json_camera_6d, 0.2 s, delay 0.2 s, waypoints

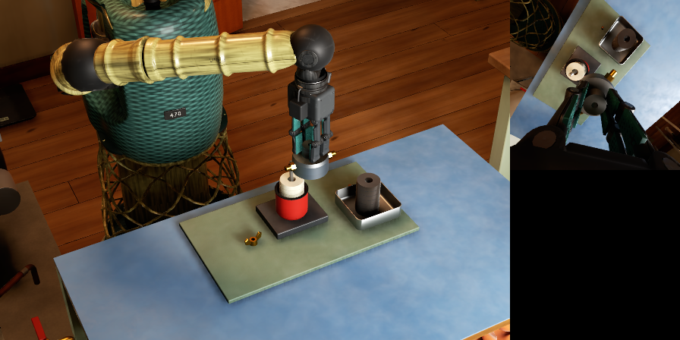R 114 -50 1739, 4 78 63, 73 41 -55, 33. Camera 2171, -3 -78 -63
{"arm": {"position": [0.114, -0.050, 1.739], "rotation": [0.680, -0.480, 0.554, 0.732, 0.408, -0.545], "gripper": 0.033}}

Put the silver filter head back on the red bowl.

{"arm": {"position": [0.077, -0.073, 1.787], "rotation": [0.680, -0.485, 0.550, 0.733, 0.413, -0.541], "gripper": 0.023}}
